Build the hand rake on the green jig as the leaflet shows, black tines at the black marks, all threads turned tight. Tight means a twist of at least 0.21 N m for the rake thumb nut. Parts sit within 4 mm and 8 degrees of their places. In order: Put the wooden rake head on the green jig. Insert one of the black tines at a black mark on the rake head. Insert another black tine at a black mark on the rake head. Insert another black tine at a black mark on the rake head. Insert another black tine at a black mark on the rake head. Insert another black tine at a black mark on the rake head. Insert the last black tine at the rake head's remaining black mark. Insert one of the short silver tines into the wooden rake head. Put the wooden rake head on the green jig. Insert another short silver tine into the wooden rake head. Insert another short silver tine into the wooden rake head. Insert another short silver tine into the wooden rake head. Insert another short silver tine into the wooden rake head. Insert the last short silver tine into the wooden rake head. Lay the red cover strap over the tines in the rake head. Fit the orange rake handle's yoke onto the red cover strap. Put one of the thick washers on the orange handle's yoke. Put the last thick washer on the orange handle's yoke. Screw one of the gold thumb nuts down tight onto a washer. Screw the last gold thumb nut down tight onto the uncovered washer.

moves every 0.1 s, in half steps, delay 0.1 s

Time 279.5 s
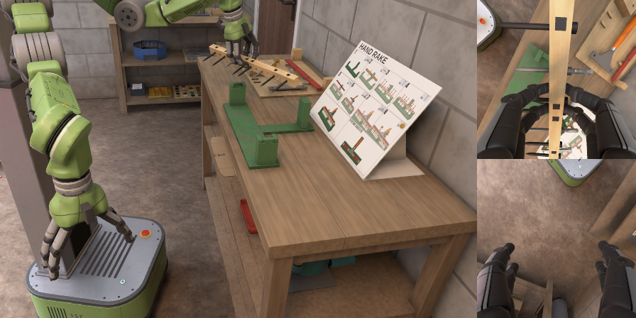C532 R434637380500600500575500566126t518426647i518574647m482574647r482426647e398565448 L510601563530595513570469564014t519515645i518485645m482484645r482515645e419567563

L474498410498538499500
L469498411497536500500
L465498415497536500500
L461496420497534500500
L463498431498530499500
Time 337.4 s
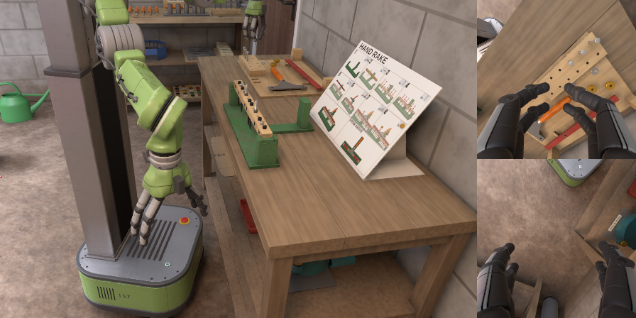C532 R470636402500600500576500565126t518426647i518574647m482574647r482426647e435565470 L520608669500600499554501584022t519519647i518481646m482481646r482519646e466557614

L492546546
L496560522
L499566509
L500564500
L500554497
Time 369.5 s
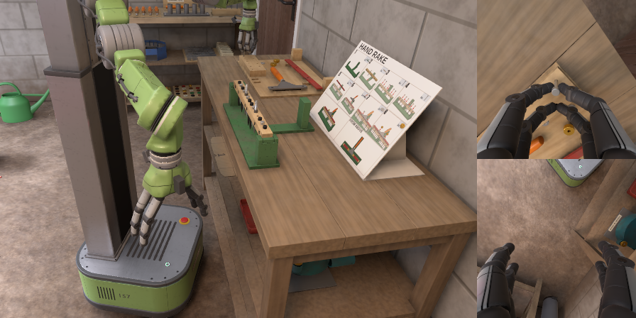C532 R470636402500600500576500565126t518426647i518574647m482574647r482426647e435565470 L515630695500600500554500584004t518508647i518489647m482494647r482508646e471558633

hold
hold
L497476498
L497452498
L498434499
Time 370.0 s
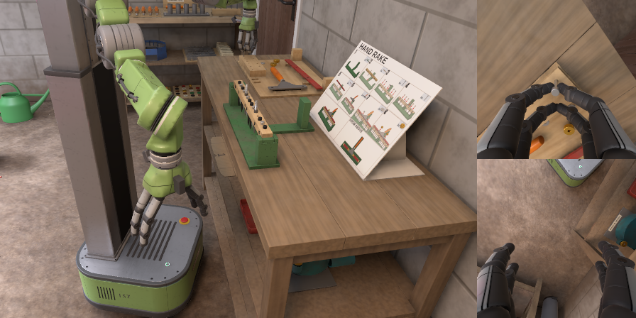C532 R470636402500600500576500565126t518426647i518574647m482574647r482426647e435565470 L515629695500600500554500584003t518507647i518489646m482495646r482507646e470558633

Re500498500 L499428494e500488497
L502426480
L505428462
L508424441
L510420425
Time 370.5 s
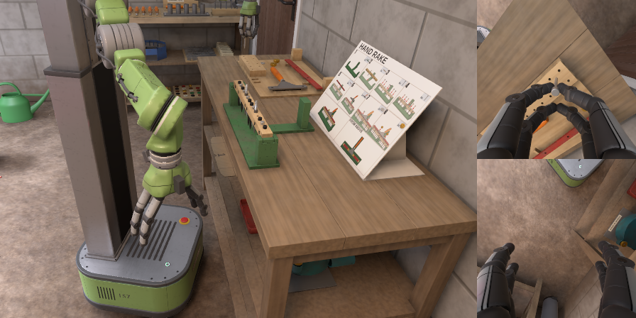C532 R470636402500600500576500565126t518426647i518574647m482574647r482426647e435565470 L516611691500600500554500584003t518507647i518489646m482495646r482507646e470555630

L513428411
L516444400
L517468391
L518484387
L517496384
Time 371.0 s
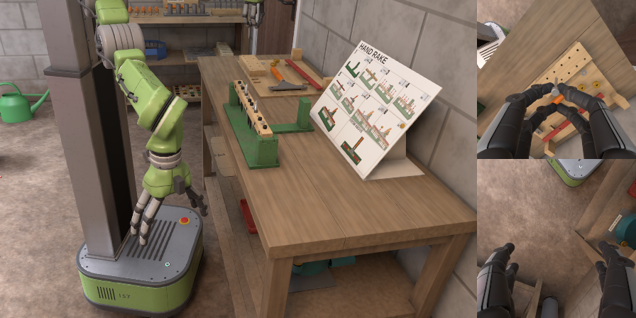C532 R470637402500600500576500565126t518426647i518574647m482574647r482426647e435565470 L520595668500600501554499584003t518507647i518489646m482495646r482507646e466552616

L517500384
L517502384
L518500382
L520500384
L520502384
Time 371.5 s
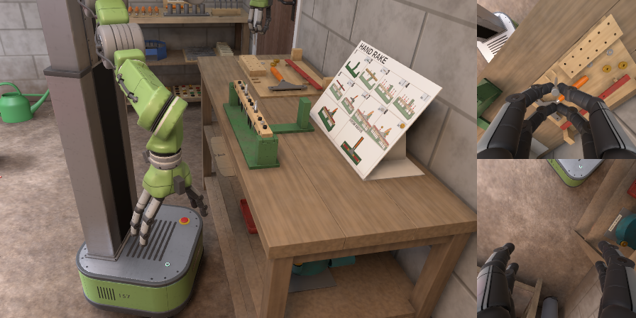C532 R470637402500600500576500565126t518426647i518574647m482574647r482426647e435565470 L525595639500600501554499584003t518507647i518489646m482495646r482507646e460552601

L522502385
L522502385
L522500385
L520502384
L514502385
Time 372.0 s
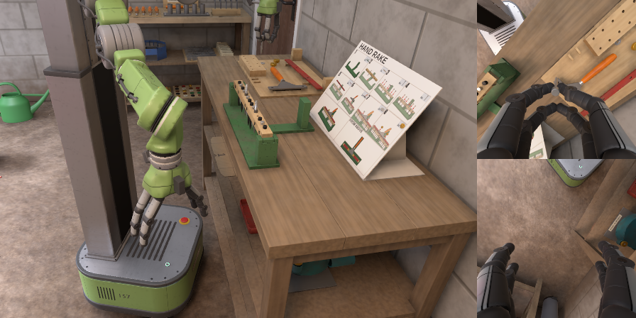C532 R470637402500600500576500565126t518426647i518574647m482574647r482426647e435565470 L531595609500600501554499584003t518507647i518489646m482495646r482507646e458550592

L512500385
L503500384
L496500383
L489500386
L486498386
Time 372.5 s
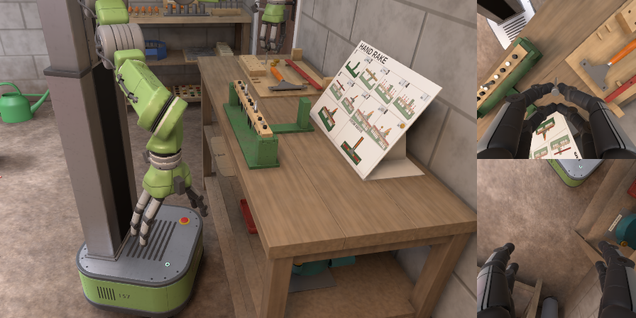C532 R470637402500600500576500565126t518426647i518574647m482574647r482426647e435565470 L533595579500600501554499584003t518507647i518489646m482495646r482507646e458549586

L484500385
L483500387
L483500387
L483498387
L483498387
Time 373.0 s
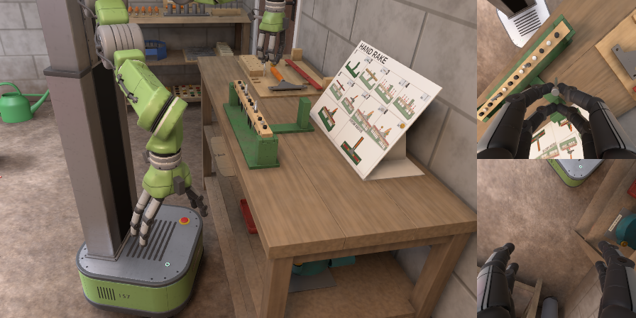C532 R470637402500600500576500565126t518426647i518574647m482574647r482426647e435565470 L530595549500600501554499584003t518507647i518489646m482495646r482507646e460548578

L483500387
L485500388
L485498388
L485498391
L487500399
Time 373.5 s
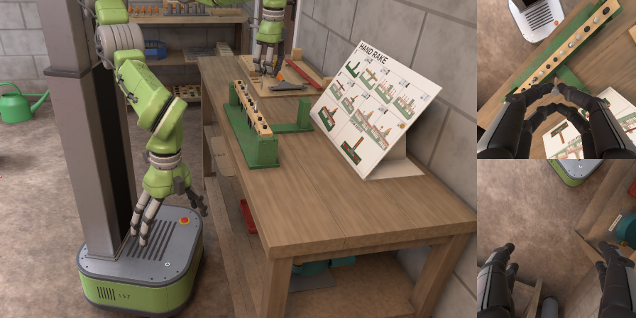C532 R470637402500600500576500565126t518426647i518574647m482574647r482426647e435565470 L526595519500600501554499584003t518507647i518489646m482495646r482507646e466544566

L489508423
L492518447
L494532474
L497536490
L499532502
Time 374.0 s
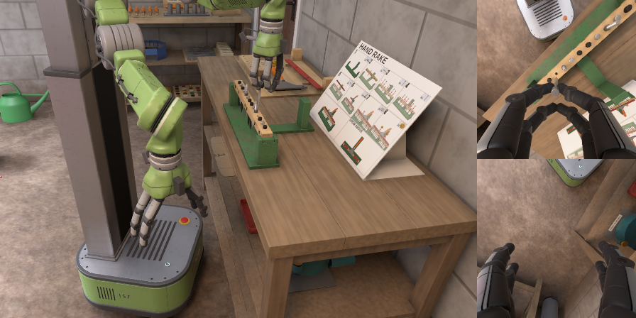C532 R470637402500600500576500565126t518426647i518574647m482574647r482426647e435565470 L523599500500600501554500584002t518507647i518489646m482495646r482507646e470543555

L498522503
L499512502
L499506502
hold
hold
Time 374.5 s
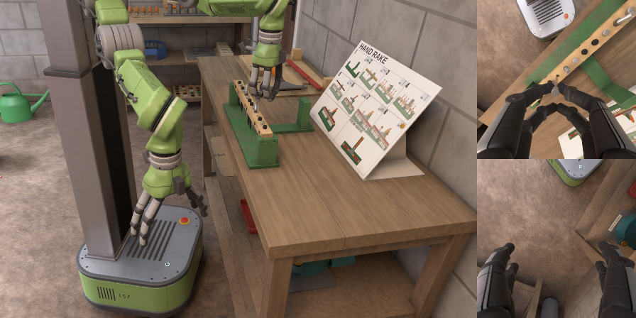C532 R470637402500600500576500565126t518426647i518574647m482574647r482426647e435565470 L523604500500600500554500584002t518507647i518489646m482495646r482507646e470546555

hold
Lt500494497i500508498
hold
L498498506
hold
hold
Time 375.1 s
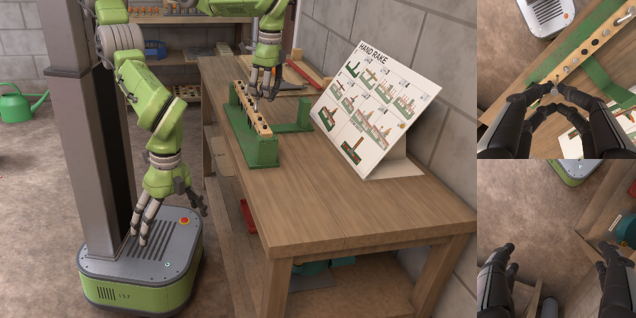C532 R470637402500600500576500565126t518426647i518574647m482574647r482426647e435565470 L523605500500600500554500584002t518507646i518489647m482495646r482507646e469546556

hold
L499506504495500504500
L501514506491500506500
L501522506492500504500
L499528504
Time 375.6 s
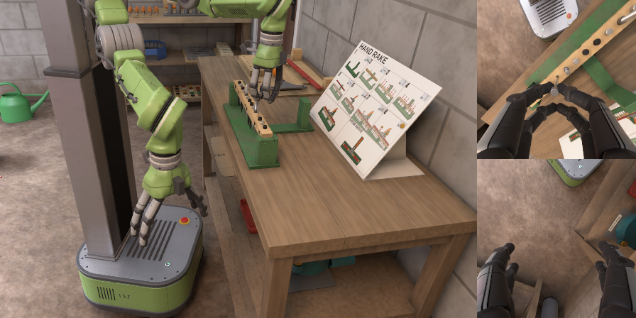C532 R470637402500600500576500565126t518426647i518574647m482574647r482426647e435565470 L524607501497600496554505584002t518507646i518489647m482495646r482507646e470547557

L498540503497500498500
L498550503498500496500
L498548503498500496500
L498534503498500496500t500496498i500506497m500505497r500495498
L498518503t500499499i500502499m500502499r500498499
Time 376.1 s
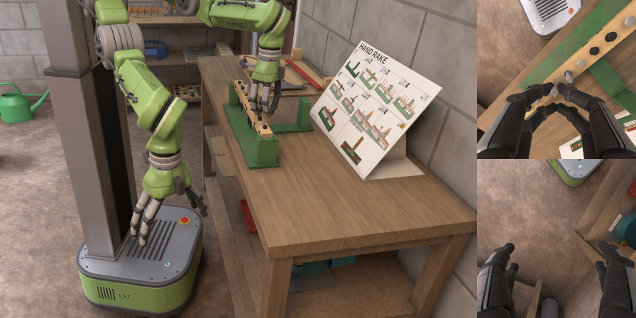C532 R470637402500600500576500565126t518426647i518574647m482574647r482426647e435565470 L524618501499600494554506584002t518507646i518489647m482495646r482507646e469552558

Lt500501500i500499500m500499500r500501500
Li500499500m500499500
Lt500502500i500498500m500498500r500502500
Lt500503500i500497500m500497500r500503500
Lt500507500i500494500m500493500r500506500
